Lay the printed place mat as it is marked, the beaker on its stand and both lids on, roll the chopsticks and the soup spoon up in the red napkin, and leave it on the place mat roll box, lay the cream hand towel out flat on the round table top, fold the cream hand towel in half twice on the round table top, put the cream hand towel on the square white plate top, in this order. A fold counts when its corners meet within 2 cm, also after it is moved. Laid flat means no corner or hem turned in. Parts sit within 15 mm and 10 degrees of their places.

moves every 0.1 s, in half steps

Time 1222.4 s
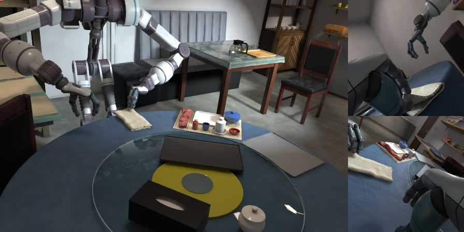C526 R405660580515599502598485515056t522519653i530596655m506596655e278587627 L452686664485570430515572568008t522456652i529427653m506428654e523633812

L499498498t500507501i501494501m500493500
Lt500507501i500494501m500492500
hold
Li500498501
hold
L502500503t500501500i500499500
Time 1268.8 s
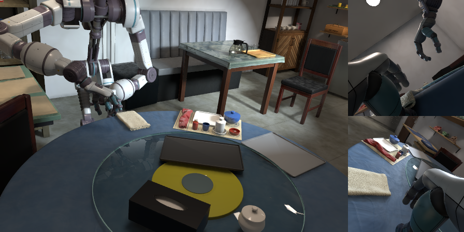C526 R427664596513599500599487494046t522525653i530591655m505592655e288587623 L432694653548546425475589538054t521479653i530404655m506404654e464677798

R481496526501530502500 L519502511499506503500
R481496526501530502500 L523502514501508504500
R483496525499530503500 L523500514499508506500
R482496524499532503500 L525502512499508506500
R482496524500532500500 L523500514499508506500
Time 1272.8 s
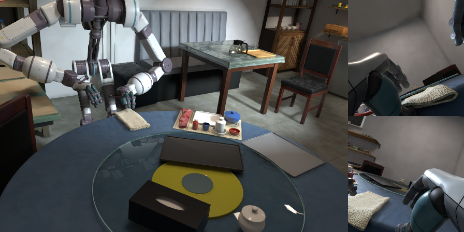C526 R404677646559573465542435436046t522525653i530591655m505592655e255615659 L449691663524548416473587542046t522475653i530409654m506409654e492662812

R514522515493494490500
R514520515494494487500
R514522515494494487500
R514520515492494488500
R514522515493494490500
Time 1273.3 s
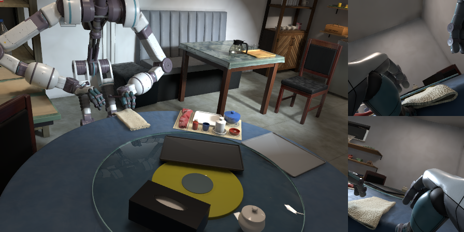C526 R408682649567565465539428442046t522525653i530591655m505592655e258622661 L449691663524548416473587542046t522475653i530409654m506409654e492662812

R514522515493494490500
R516522513493492490500
R516520513492492488500
R516520513492494488500
R514522515495494489500
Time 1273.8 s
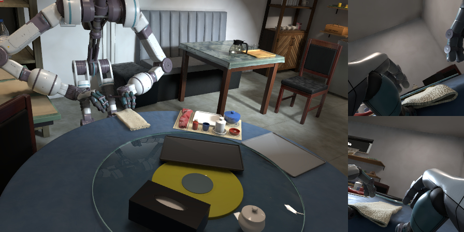C526 R412687653576555465534421450046t522525653i530591655m505592655e262629663 L449691663524548416473587542046t522475653i530409654m506409654e492662812

R514522515495494489500
R516522513493494490500
R516522513493494490500
R500500500500500500500
hold
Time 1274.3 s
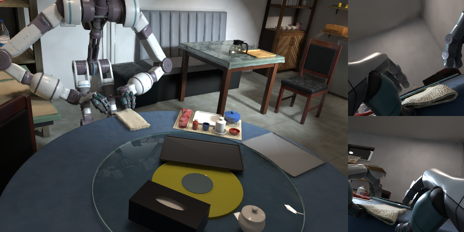C526 R415690655580549466531417453046t522525653i530591655m505592655e265633664 L449691663524548416473587542046t522475653i530409654m506409654e492662812

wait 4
R502494499
R503486501
R503480501
R501486502
hold
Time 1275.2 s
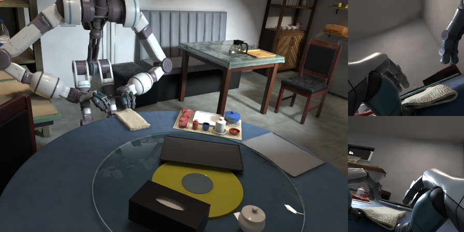C526 R415687656580550466531417453046t522525653i530591655m505592655e265632663 L449691663524548416473587542046t522475653i530409654m506409654e492662812

hold
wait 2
R499498498501500502500 L499500503
R495494496502502503500 L497500507
R492490491503504505500 L493500512
R488486489504504507500 L491502515
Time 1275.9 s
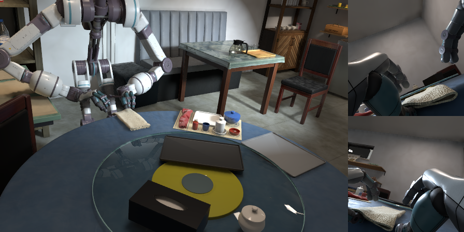C526 R414686655578552465532419452046t522525653i530591655m505592655e263631663 L448691664524548416473587542046t522475653i530409654m506409654e492661812

R486484485507506510500 L490502518
R483484485507506510500 L491502520
R483484485508506509500 L491502520
R485482484508506509500 L491502520
R486482485507506510500 L489502519
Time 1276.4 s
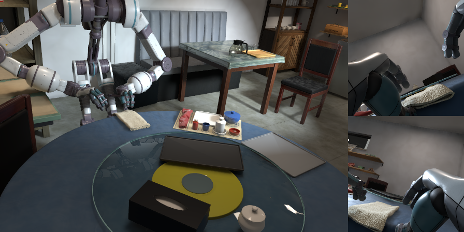C526 R410682651572560465536425445046t522525653i530591655m505592655e259624662 L446691669524548416473587542046t522475653i530409654m506409654e491661816

R484482487505506511500 L490500518t500502500i500498500m500498500
R481484486505506511500 L492494517504498502500t500506500i500494500m500495500
R481484486507506510500 L495484515508496502500t500509500i500491500m500491500
R481484486507506510500 L497474514514494503500t500511500i500490500m500490500
R482484488505506511500 L499468513517494503500t500511500i500489500m500489500e502494513
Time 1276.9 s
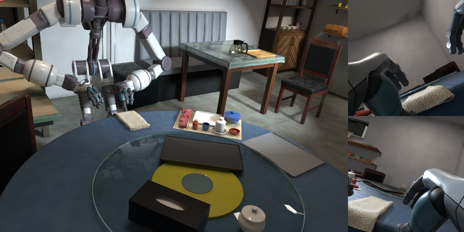C526 R406679648565567465539431440046t522525653i530591655m505592655e255618661 L444689673525552418471585545060t521482653i530402654m506402654e490660820

R482484488505506511500 L499464510518492505500t500511500i500489500m500489500e499496510
R482484488505504511500 L501462509520492506500t500511500i500489500m500489500e496500505
R484484487504504509500 L501462509520490506500t500511500i500490500m500489500e492504505
R483488489504504509500 L499464510520492506500t500511500i500490500m500489500e491506501
R488490493504504507500 L501466504519492504500t500511500i500492500m500489500e488510493
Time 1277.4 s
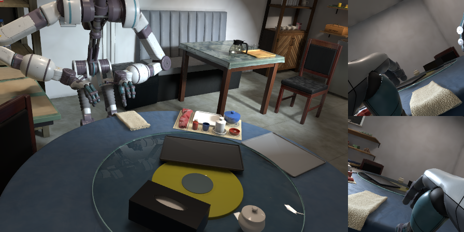C526 R401675644557574465543437435046t522525653i530591655m505592655e253611659 L444681676528566430464575556095t521499653i530384655m506384655e489660821

R491494494503504505500 L502470496519492507500t500508500i500493500e486516483
L505480482517490508500i500495500e482522469
R499498498 L507490471518490510500e482526457
L509494463518490510500
L509496463517492511500
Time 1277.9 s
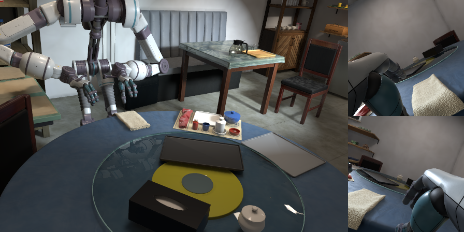C526 R399674643554577466543439433046t522525653i530591655m505592655e252609659 L446676672527579446454560565114t521509653i530374655m506375655e485665813

L505498475512494507500
hold
hold
hold
L503498483505498504500
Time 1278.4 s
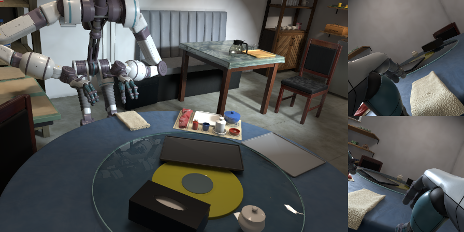C526 R400674644554577466543439433046t522525653i530591655m505592655e252610659 L446676669526583451450555567114t521509653i530374655m506375655e483668808

L509498466513494508500
L512498456518490512500e481524431
L510500457519490511500e482522428
L509498458519492511500e479520428
L510496460517492511500e476518430
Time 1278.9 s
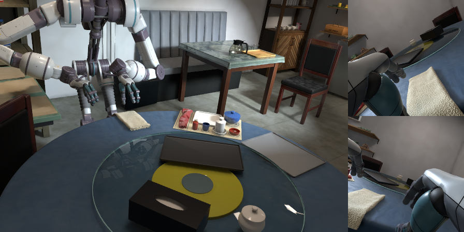C526 R400674643554577466543439433046t522525653i530591655m505592655e252610659 L449676660521591464441541570114t521509653i530374655m506375655e479673793

L510498460517490511500e477514429
L511500459519490511500
L510498457519492511500
L510500457519492511500
L509498458517490511500
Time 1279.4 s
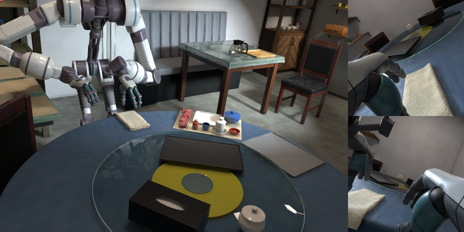C526 R400674643554577466543439433046t522525653i530591655m505592655e252610659 L451676651514597481433524570114t521509653i530374655m506375655e473676775

L510498460517490511500
L511502462515492509500
L511506466514494510500e492494448
L511512473510496508500
L510518482507498507500
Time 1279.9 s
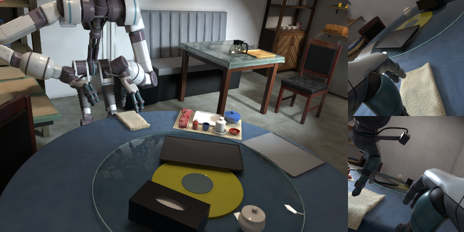C526 R400674643554577466543439433046t522525653i530591655m505592655e252609659 L453677642506600494427509567114t521509653i530374655m506375655e468675760

L510524486506500506500
R500500500 L510524486505500504500
L508524487505500504500
L507522488503500505500
L505522492
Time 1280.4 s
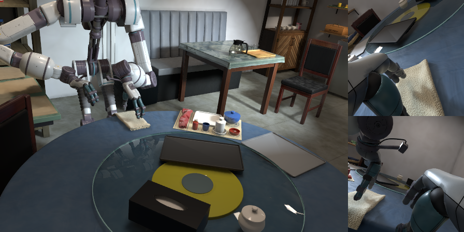C526 R400674643554577466543439433046t522525653i530591655m505592655e252610659 L455683639502600499426502568114t521509653i530374655m506375655e468675758

L502520496
L500520500
L500518500
L500514500
L500508500
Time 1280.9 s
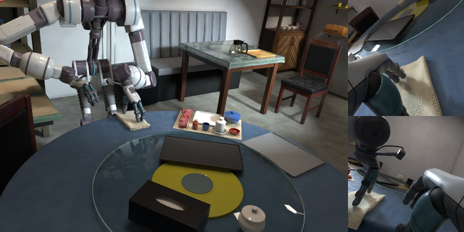C526 R400674643554577466543439433046t522525653i530591655m505592655e252610659 L456688638501600499426501568114t521509653i530374655m506375655e467676760

hold
hold
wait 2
L500502500
hold
L500504500
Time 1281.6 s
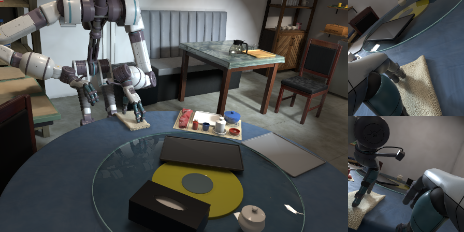C526 R400674643554577466543439433046t522525653i530591655m505592655e252610659 L456689638501600499426502567114t521509653i530374655m506375655e467676760

hold
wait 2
L500502500
L500504500
hold
hold
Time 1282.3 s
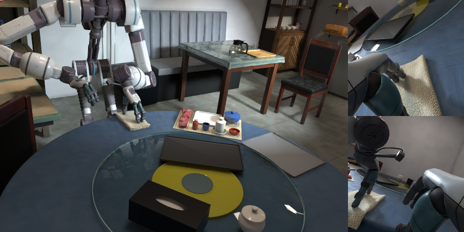C526 R400674643554577466543439433046t522525653i530591655m505592655e252610659 L456689638501600499426502567114t521509653i530374655m506375655e467676761

hold
hold
L500504500
hold
Lt501500500
hold
Li499501500
hold
L500504500
L500506500
Lm501499500
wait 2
L502506499
L504506495
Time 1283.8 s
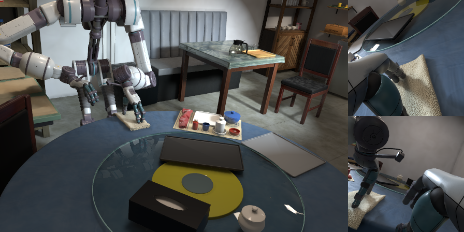C526 R400674644554577466543439433046t522525653i530591655m505592655e252610659 L456690638501600499426501568115t521510653i530375655m506375654e467676761

L506504491
L508504487
L511504483i501500500m500499500e511494488
L514504481t501497501i501499500e512494485
L516504480
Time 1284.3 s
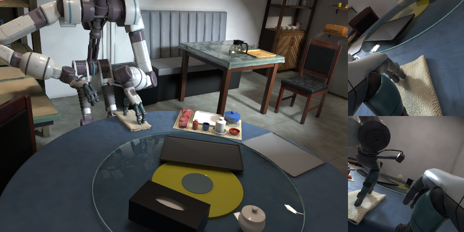C526 R400674644554577466543439433046t522525653i530591655m505592655e252610659 L458690635501600499426501567116t521511652i530375655m506375654e468675758

L514504481t501496501
L513504480500502500500
L511504481t501496501m499499500
L512504482500506500500
L512504485500510500500t500496501
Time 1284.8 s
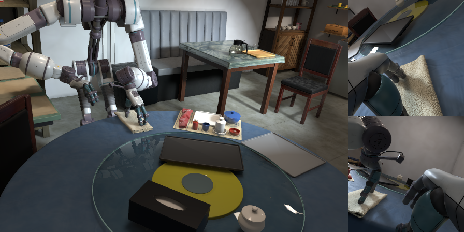C526 R399674644554577466543439433046t522525653i530591655m505592655e252610659 L461690631501600499427501569115t522510653i530375655m505375654e469674755

L511504491500516500500
L509504492500520500500t500496501i500499500
L508504495500524500500
L508504495498524501500m501498500
L508504495498526501500
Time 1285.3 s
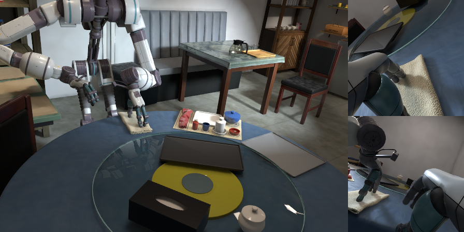C526 R400674644554577466543439433046t522525653i530591655m505592655e252610659 L463690629501600499442501581114t523508653i530374655m505374654e475672756

L508504497500526500500t498497500i500501500
L506504498500526500500e538486514
L504504499498524501500t497497500
L503504501498524501500t497497500
L503504501500526500500m501500500
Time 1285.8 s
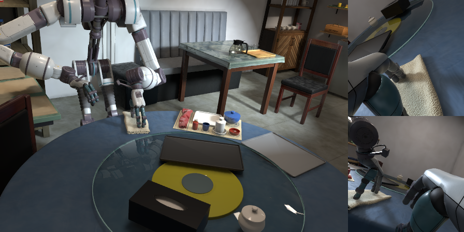C526 R400674643554577466543439433046t522525653i530591655m505592655e252610659 L464690629501600499460501592111t523506653i530374655m506374654e483669759

L503504501500526500500
L504504502500526500500m500501500
L504504502498524501500
L501504502498526501500
L501506502500526500500i500501500
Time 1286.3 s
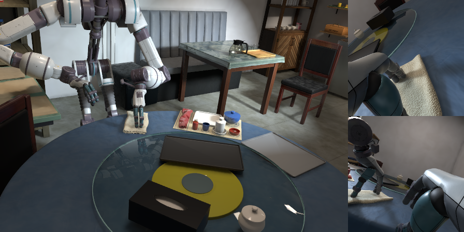C526 R400674643554577466543439433046t522525653i530591655m505592655e252610659 L464690629501600498480502598110t522505653i530375655m506374654e491665762

L503504501500526500500
L504504502500524500500t497499501m500501500
L504504502501524502500
L504504502499526503500t497499500
L504506502498526501500
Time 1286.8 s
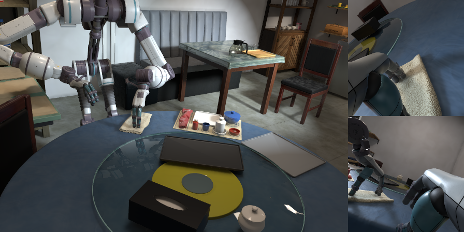C526 R399674643554577466543439433046t522525653i530591655m505592655e252610659 L465689629500600499499501600109t521505654i530375655m506375654e497661762

L504506502498526501500
L501504502500526500500t498499500m501500500
L504506502500526500500
L501506502500526500500
L504504502498524501500
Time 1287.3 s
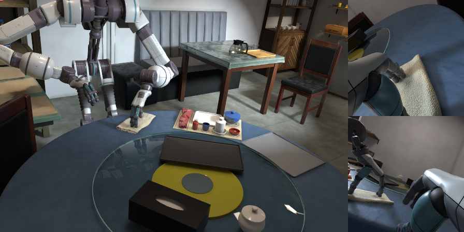C526 R399674644554577466543439433046t522525653i530591655m505592655e252610659 L465689630500600499522501597109t522505654i530375655m506375654e504657762

L504504502498524501500t498499500
L504506502501526502500
L503506501501526502500
L503504501500526500500
L504506502498526501500m500499500
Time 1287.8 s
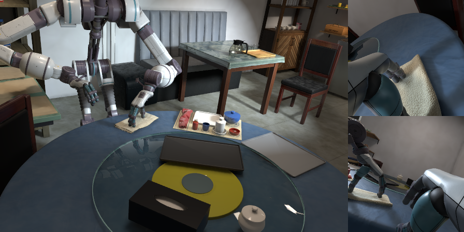C526 R400674643554577466543439433046t522525653i530591655m505592655e252610659 L465689630500600499542501591109t522504654i530375655m506375654e509652761

L504506502498526501500i501500500
L504506502500526500500
L501506502500526500500t498500500m500500501
L503506501501526502500
L504506502501526502500
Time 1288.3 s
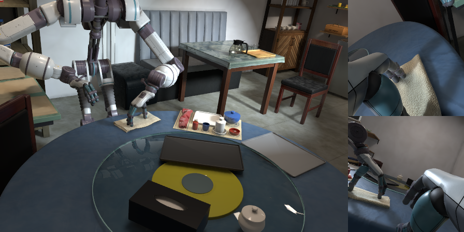C526 R399674644554577466543439433046t522525653i530591655m505592655e252610659 L466689631499600499560501580109t522504654i530375654m506374655e512648758

L504506502500524500500
L501506502498516501500
Li500500501
L501506502
Lm500500499
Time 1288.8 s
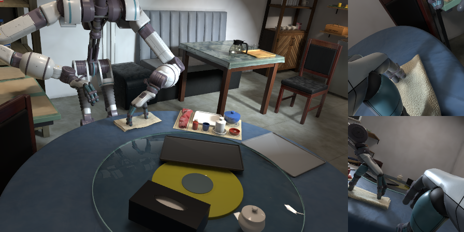C526 R399674644554577466543439433046t522525653i530591655m505592655e252610659 L466689631499600499567502574109t522504654i530375655m506374655e513647757

Li499501500
L503506501500506500500
L503504501500516500500
L503504501500522500500
L501504502501524502500
L502504503501526502500
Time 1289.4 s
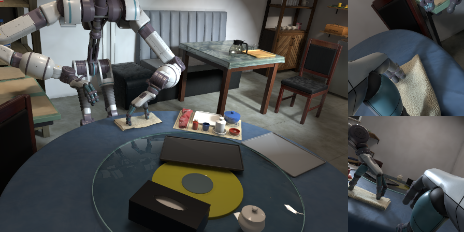C526 R400674643554577466543439433046t522525653i530591655m505592655e252610659 L466689631499600499575501566109t522504654i529375655m506375654e514645754

L504504502500526500500
L501504502500526500500
L501504502500526500500i501500500
L501504502501526502500m501500501
L501506502501524502500
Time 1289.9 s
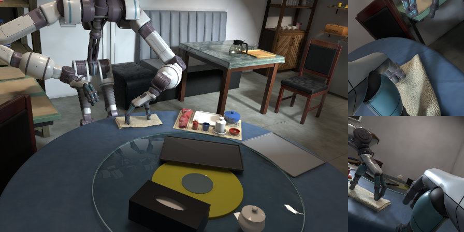C526 R400674643554577466543439433046t522525653i530591655m505592655e252610659 L467689632499600499588501548109t522504654i530375655m506375654e515643750

L503504501500524500500
L503504501500526500500
L503506501500526500500
L501506502501526502500
L501504502501526502500
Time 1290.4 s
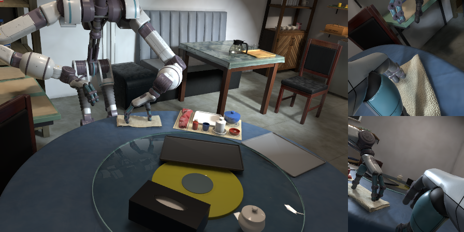C526 R400674643554577466543439433046t522525653i530591655m505592655e252610659 L467689632499600499596501529109t522504654i530375655m506375655e514641744

L501504502500526500500
L501506502502526499500m500500499
L502506503502526499500
L501504502501526502500
L501504502501526502500
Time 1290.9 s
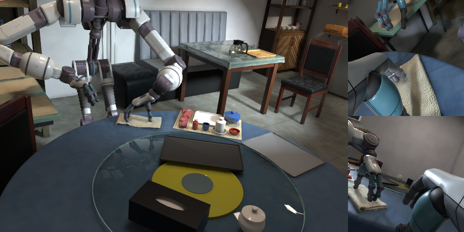C526 R399674643554577466543439433046t522525653i530591655m505592655e252610659 L468689633499600499600501508109t522504654i530375655m506375654e513639739

L501506502500526500500
L501504502500526500500
L501504502500526500500
L501506502503526501500m500500501
L501506502503524501500e497484473
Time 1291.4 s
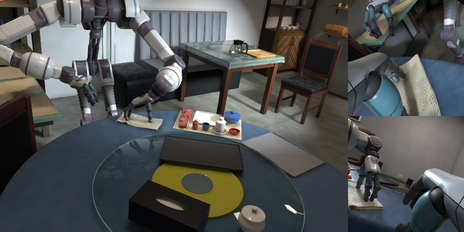C526 R400674644554577466543439433046t522525653i530591655m505592655e252610659 L468689633499600500599501487109t522504654i530375655m506375654e512637733

L501504502500524500500
L502504503500526500500i500501500
L501506502500526500500
L503504501502522499500
hold
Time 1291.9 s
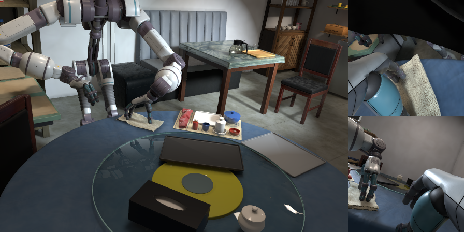C526 R400674644554577466543439433046t522525653i530591655m505592655e252610659 L468689633499600500595501468109t522504654i530375654m505375655e512634728

hold
hold
L501506502500510500500
L501506502500520500500
L501506502500526500500i500500501m501500500
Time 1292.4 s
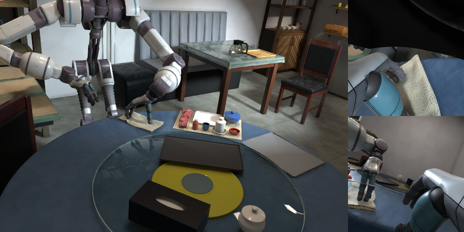C526 R400674644554577466543439433046t522525653i530591655m505592655e252610659 L469689634499600500591501459109t522504654i530375654m505375655e511633726

L501506502502526499500
L501506502502526499500m501500499
L499506503502526499500
L499506503500526500500
L501504504500524500500m501499500e501480480
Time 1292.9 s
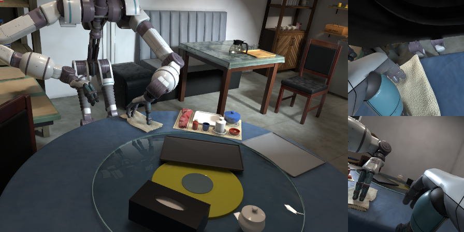C526 R400674644554577466543439433046t522525653i530591655m505592655e252610659 L469689634499600500581501441109t522505654i529375655m506375654e509631721

L497504507502520499500e509476485
L497504509502514499500e511478491
L493506514501510502500t499499500m500500501e507492500
L490504518i501499499
L487506520
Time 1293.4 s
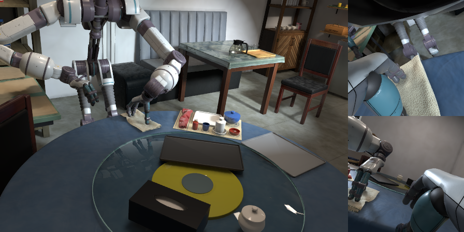C526 R400674643554577466543439433046t522525653i530591655m505592655e252610659 L467689637499600500575501434110t520506653i530376655m506376655e512627720

L485504521m500499500
L485506521t501498500i500498499m500498500
L487506520
L487504520
L487504520502500499500t502498501i500499500
